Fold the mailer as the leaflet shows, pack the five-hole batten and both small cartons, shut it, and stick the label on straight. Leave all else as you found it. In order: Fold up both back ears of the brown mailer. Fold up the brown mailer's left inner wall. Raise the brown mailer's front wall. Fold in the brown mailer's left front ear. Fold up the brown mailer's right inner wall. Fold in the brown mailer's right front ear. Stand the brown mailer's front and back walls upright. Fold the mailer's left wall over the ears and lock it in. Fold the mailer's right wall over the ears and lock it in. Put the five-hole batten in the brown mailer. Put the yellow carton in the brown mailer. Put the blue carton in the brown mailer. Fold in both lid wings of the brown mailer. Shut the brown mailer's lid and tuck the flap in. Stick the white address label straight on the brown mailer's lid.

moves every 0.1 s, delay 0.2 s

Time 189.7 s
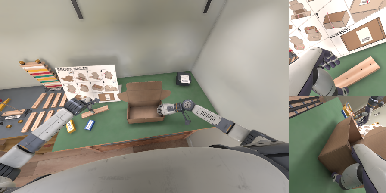C554 R532671332476593529403479485008t514536623i522559624m505559625r487560622l473562609e615605265 L403657338500600500539500408061t515491624i521415626m504415626r488414622l472412609e376601240 E491554

R501498499t501485502i499511501 L499516501e504504501
R502494498t502486502i500503501r500504500 L500517501e504504501
R502490498t502488502i500499500 L499517501e504504501
R502485498t501496501m499500500 L500518500
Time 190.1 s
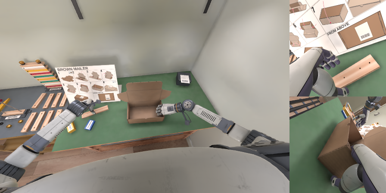C554 R532671332476593529403479485031t514527623i521573625m505571625r487571622l473573609e615605265 L402663338500600500541500409061t515491624i521415626m504415626r488414622l472412609e378603240 E491554

R502485498t500503500 L500516500
R501488498t500506500i500499500 L500512499
R500493498 L500507500
hold
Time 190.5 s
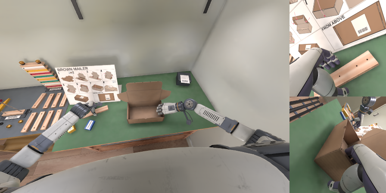C554 R533665331476593529403479485039t515518625i521572625m504572625r487572622l473574609e618602265 L402670338500600500541500409061t515491624i521415626m504415626r488414622l472412609e380606240 E491554

R500499500
L500500500
hold
hold
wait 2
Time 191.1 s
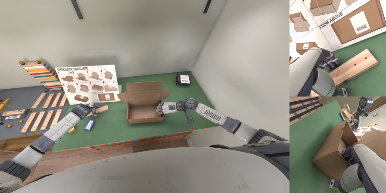C554 R533664331476593529403479485035t515522625i521572625m504572625r487572622l473574609e618601265 L402671338500600500541500409061t515491624i521415626m504415626r488414622l472412609e380606240 E491554

R500500499
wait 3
R500494499 Lt500494500i500505500m500505500r500505500l500505500
R501485498
R502473496 Li500505500m500505500r500505500
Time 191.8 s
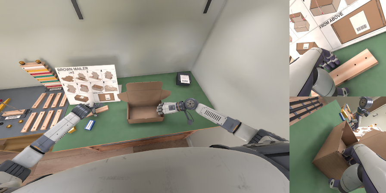C554 R533664331476593529403479485035t515522625i521572625m504572625r487572622l473574609e618601264 L402671338500600500541500409061t515491624i521415626m504415626r488414622l472413609e380606240 E491554

R505466494499500501500 Lt500496500i500505500m500506500r500505500l500504500
R511465495496503501500 Lt500496500i500505500m500506500r500505500l500504500
R519468496492506501500 Lt500496500i500506500m500506500r500505500l500504500
R527475498488509502500e519468496 Lt500496500i500506500m500506500r500505500l500504500
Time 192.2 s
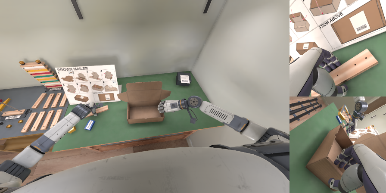C554 R535651329476593527403478487035t515522625i521572625m504572625r487572622l473574609e624594264 L402671338500600500541500409046t515484624i521423626m504424626r488422622l472420609e380606240 E491554

R533480499486511503500e519465494 Lt500496500i500506500m500506500r500505500l500504500
R536483501485513503500 Lt500496500i500506500m500506500r500505500l500504500
R534484501486512502500 Lt500499500i500501500m500501500r500508500l500507500
R528487500488510502500 Lt500493499i500503499m500501499l500508500
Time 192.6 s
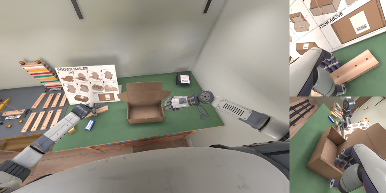C554 R545644328476596516403475502035t515522625i521572625m504572625r487572622l473574609e630584263 L402671338500600500541500409038t515482624i521429626m504429626r488428622l472424609e380606240 E491554

R519491500492507501500 Lt501488498i499504499m500502499r500502499
R510496500 Lt501485497i499506498m500504498r500503499
R504499501498501500500 Lr500502499
Lt500486498i500508499m501505499l500502500
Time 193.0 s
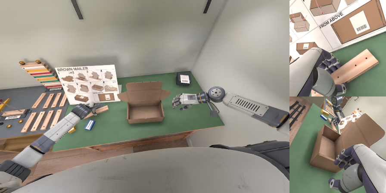C554 R555639327475597506405474518035t515522625i521572625m504572625r487572622l473574609e634573260 L402671338500600500541500409036t516481624i521430626m504430626r488431622l472432609e380606240 E491554

R500500500 Lt499486498i500508499
hold
L500498500
L500494500
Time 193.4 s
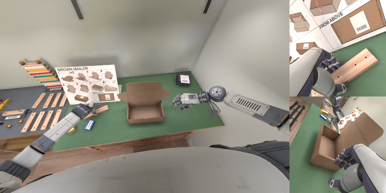C554 R555639327475597504405474518035t515522625i521572625m504572625r487572622l473574609e634572260 L402671338500600500541500409036t516481625i521430626m504430626r487431622l472434609e380606240 E491554

L500485500
L500474500
L502464500t498486497
L506458499500501500500
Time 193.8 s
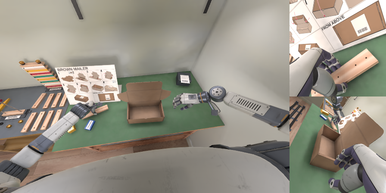C554 R555639327475597504405474518035t515522625i521572625m504572625r487572622l473574609e634572260 L402666338500600500541500409036t516481625i521430626m504430626r487431622l472435609e378604240 E491554

L519459495500504500500
L536468491500508500500e497495505
L553477487500511500500e503503508
L563483485500513500500
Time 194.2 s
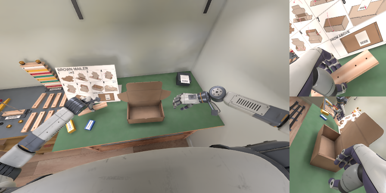C554 R555639327475597504405474518035t515522625i521572625m504572625r487572622l473574609e634572260 L407652337500600500538500407036t515481624i521430626m504430626r487431622l472435609e376601240 E491554

L567486484500514500500
L568487483499515499500
L568488486499514499500
L568491491500511500500
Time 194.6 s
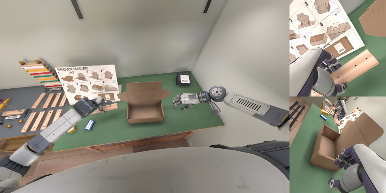C554 R555639327475597504405474518035t515522625i521572625m504572625r487572622l473574609e634572260 L431645331500600501521501402036t515481624i521430626m504430626r487431622l472435609e379604244 E491554

L569496498500507500500e541524532
L570500505e549523536
L569502510
L570504511
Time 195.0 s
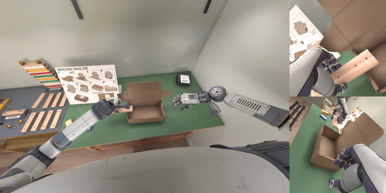C554 R555639327475597505405474518035t515522625i521572625m504572625r487572622l473574609e634572261 L458642328500600500508500400036t515481624i521430626m504430626r487431622l472435609e392613254 E491554

L569504511500501500500
L568504511e559507528
L559503510e550502523
L545502507
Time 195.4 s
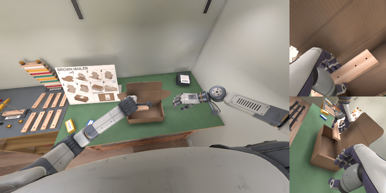C554 R555639327475597504405474518035t515522625i521572625m504572625r487572622l473574609e634572260 L485644332500600500507500400036t515481624i521430626m504430626r487431622l472435609e415620266 E491554

L527501504
L511500502
hold
hold
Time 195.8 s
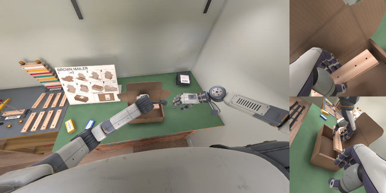C554 R555639327475597504405474518035t515522625i521572625m504572625r487572622l473574609e634572260 L501645335500600500507500400036t515481624i521430626m504430626r487431622l472435609e432621274 E491554

L500500500
L500501500
L500506499
L499513498
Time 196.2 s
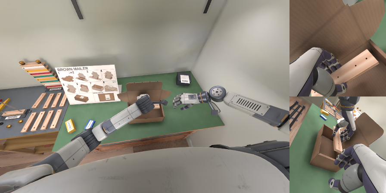C554 R555639327475597504405474518035t515522625i521572625m504572625r487572622l473574609e634572260 L501645335500600500507500400036t515481624i521430626m504430626r487431622l472435609e432621274 E491554

L499524497
L498533498500499500500
L498539499
L499541499e497505490
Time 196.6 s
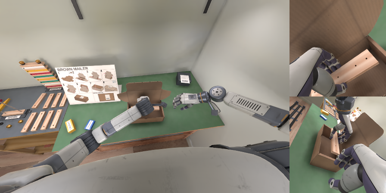C554 R555639327475597504405474518035t515522625i521572625m504572625r487572622l473574609e634572260 L501651334500600500507500400036t515481624i521430626m504430626r487431622l472435609e431622272 E491554

L500536500
L500530500
L500519500i501507498m499504498
L501511499
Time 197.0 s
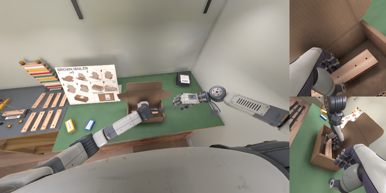C554 R555639327475597504405474518035t515522625i521572625m504572625r487572622l473574609e634572260 L501667334500600500508500400036t515481624i521430626m504430626r487431622l472435609e430625267 E491554

L501504500
hold
hold
hold
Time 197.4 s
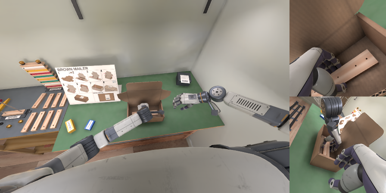C554 R555639327475597505405474518035t515522625i521572625m504572625r487572622l473574609e634572260 L501670334500600500508500400036t515481624i522431625m503430625r487431622l472435609e431625266 E491554

Lt500493499i500503500m500502500r500501500
Lt501500500i500501500m500501500r500501500
Lt500502500i500498500m500498500r500498500l500498500
Lt500504500i500496500m500496500r500496500l500495500
Lt499509500i500488500m500488500r500487500l500486500
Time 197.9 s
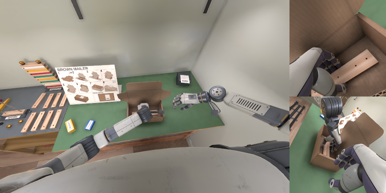C554 R555639327475597505405474518035t515522625i521572625m504572625r487572622l473574609e634572260 L501670334500600500508500400038t515483625i522430626m503430626r487431622l472435609e431625266 E491554

Lt500508500i500488500m500489500r500488500l499483500
Lt500504500i499492500m501492500l501487499
hold
Lt500499500l501498500
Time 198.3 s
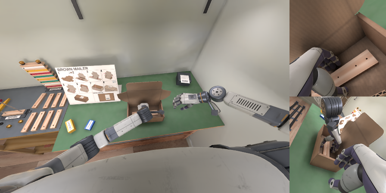C554 R555639327475597504405474518035t515522625i521572625m504572625r487572622l473574609e634572260 L501670334500600500508500400057t515490625i522418626m503419626r487418622l472418610e431625266 E491554

hold
Lt500499500
hold
L500495500
L500486499
L500474499
L500463498
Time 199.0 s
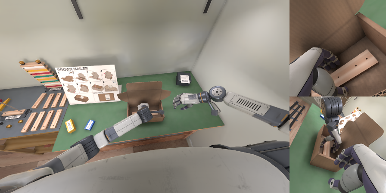C554 R555639327475597504405474518035t515522625i521572625m504572625r487572622l473574609e634572260 L501670334500600500508500400058t515489625i521417626m504417626r487417622l473415609e431625266 E491554

L497457498e496493511
L492457497e492492511
L479465496e482493506
L463476494
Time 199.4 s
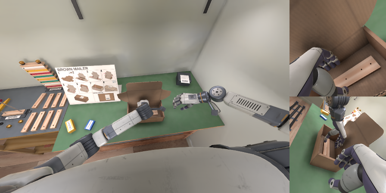C554 R555639327475597505405474518035t515522625i521572625m504572625r487572622l473574609e634572260 L501657333500600500508500400058t515489625i521417626m504417626r487417622l473415609e430624268 E491554

L447485493
L438490491
L435493490500501500500e441487475
L434495489500503500500
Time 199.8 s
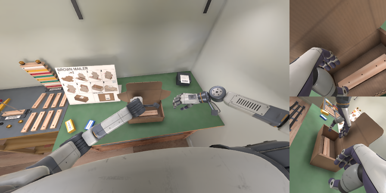C554 R555639327475597504405474518035t515522625i521572625m504572625r487572622l473574609e634572260 L488646331500600500508500400058t515489625i521417626m504417626r487417622l473415609e419621267 E491554

L435499489500508500500
L434502488500513500500
L434506487500516500500
L434507486500518500500
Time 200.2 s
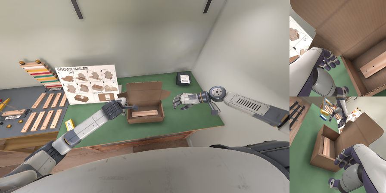C554 R555639327475597505405474518035t515522625i521572625m504572625r487572622l473574609e634572260 L462644327500600500503500400058t515489625i521417626m504417626r487417622l473415609e396615256 E491554

L434508486499519500500
L434508486499519500500
L434508487500519500500
L435508486500519500500
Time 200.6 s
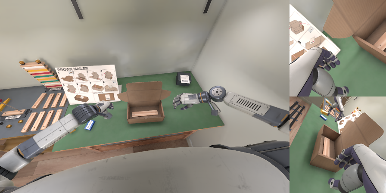C554 R555639327475597505405474518035t515522625i521572625m504572625r487572622l473574609e634572261 L437647322500600500479500402058t515489625i521417626m504417626r487417622l473415609e372596240 E491554

L437508487500519500500
L441507489500517500500
L446506490500516500500
L447506489500515500500
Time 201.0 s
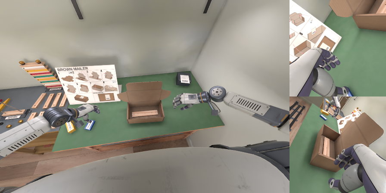C554 R555639327475597505405474518035t515522625i521572625m504572625r487572622l473574609e634572260 L411650316500600499455499411058t515489625i521417626m504417626r487417622l473415609e361573229 E491554

L447507489500516500500
L447507489500516500500
L443507488500518499500
L449506489500516499500
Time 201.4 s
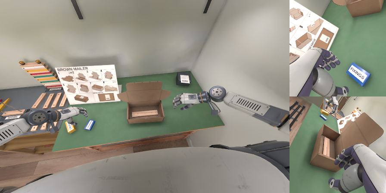C554 R555639327475597505405474518035t515522625i521572625m504572625r487572622l473574609e634572260 L390652312499600499438499422058t515489625i521417626m504417626r487417622l473415609e359564226 E491554

L461505492501513499500
L476503495501508500500
L489501497500504501500
L498500499
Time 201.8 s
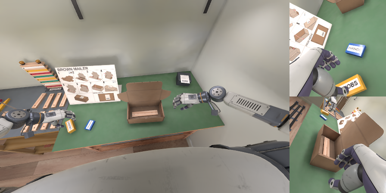C554 R555639327475597505405474518035t515522625i521572625m504572625r487572622l473574609e634572260 L370654308501600500423500436058t515489625i521417626m504417626r487417622l473415609e359567226 E491554

hold
L501500500500500500500
hold
hold
